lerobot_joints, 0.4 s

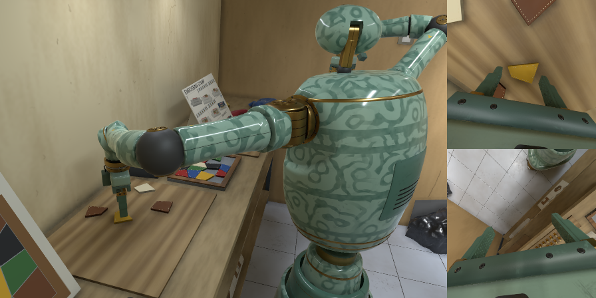R joints 29 134 -3 129 164 -96 55, 307 -362 311, 0 0 -100, 0 100 0, 110. L joints 93 89 -98 99 114 -90 110, 398 531 50, 0 0 -100, -95 30 0, 71. Torso joints 278. Base. Camera -384 827 585, 69 -60 -40, -64 -77 4
{"right_j1.pos": 29.1, "right_j2.pos": 133.7, "right_j3.pos": -2.6, "right_j4.pos": 128.6, "right_j5.pos": 163.8, "right_j6.pos": -95.7, "right_j7.pos": 54.6, "right_grip.pos": 100, "left_j1.pos": 93.3, "left_j2.pos": 88.7, "left_j3.pos": -97.6, "left_j4.pos": 98.9, "left_j5.pos": 114.1, "left_j6.pos": -90.4, "left_j7.pos": 109.9, "left_grip.pos": 65, "t1.pos": 278.3, "forward.pos": 0.0, "left.pos": 0.0, "turn_left.pos": 0.0}

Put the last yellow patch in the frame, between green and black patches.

{"right_j1.pos": 29.2, "right_j2.pos": 133.7, "right_j3.pos": -2.6, "right_j4.pos": 128.6, "right_j5.pos": 163.9, "right_j6.pos": -95.8, "right_j7.pos": 54.6, "right_grip.pos": 100, "left_j1.pos": 90.8, "left_j2.pos": 87.7, "left_j3.pos": -98.9, "left_j4.pos": 98.0, "left_j5.pos": 111.7, "left_j6.pos": -85.6, "left_j7.pos": 108.3, "left_grip.pos": 65, "t1.pos": 278.3, "forward.pos": 0.0, "left.pos": 0.0, "turn_left.pos": 0.0}
